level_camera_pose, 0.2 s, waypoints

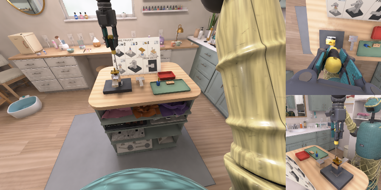R -179 153 633, 0 100 -1, 100 0 -9, 31. Base. Camera 463, -1 65 76, 100 2 0
R455538408500600499600500491031 B500500500

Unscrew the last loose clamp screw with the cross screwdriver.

R455538409500600500584500445000
